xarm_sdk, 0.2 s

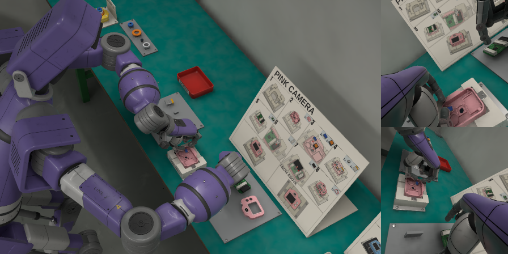R 521 -325 80, 0 0 -100, 53 85 0, 48, tips 15 3 125, 14 90 126, 7 43 74, -10 40 66. L 486 -146 43, 4 0 -100, -100 -5 -4, 5, tips 17 -32 107, 18 -61 108, 6 -43 70, -10 -40 63. Base. Camera -6 -1117 1437, 30 57 -76, 89 -46 0
right.set_servo_cartesian([521.1, -324.5, 79.8, 179.9, -0.2, 147.9])
right.set_gripper_position(427)
right.move_thumb(15.2, 3.4, 124.8)
right.move_index(14.4, 90.0, 125.7)
right.move_middle(6.6, 43.3, 73.9)
right.move_ring(-9.8, 40.2, 66.0)
left.set_servo_cartesian([486.2, -146.2, 43.1, -177.8, 0.1, -87.4])
left.set_gripper_position(42)
left.move_thumb(17.3, -32.3, 106.6)
left.move_index(17.9, -60.5, 108.2)
left.move_middle(6.5, -43.4, 70.4)
left.move_ring(-10.0, -40.4, 62.9)
base.move(0.0, 0.0, 0.0)

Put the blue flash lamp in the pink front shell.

right.set_servo_cartesian([521.1, -324.5, 79.9, 179.9, -0.2, 147.9])
right.set_gripper_position(426)
right.move_thumb(15.3, 3.7, 124.8)
right.move_index(14.4, 90.2, 125.7)
right.move_middle(6.6, 43.2, 73.5)
right.move_ring(-9.8, 40.6, 65.8)
left.set_servo_cartesian([485.4, -136.8, 55.1, -177.8, 0.1, -87.4])
left.set_gripper_position(43)
left.move_thumb(17.3, -33.3, 106.6)
left.move_index(18.0, -62.2, 108.1)
left.move_middle(6.5, -43.4, 72.4)
left.move_ring(-10.0, -40.4, 64.9)
base.move(-0.2, 0.2, 0.0)
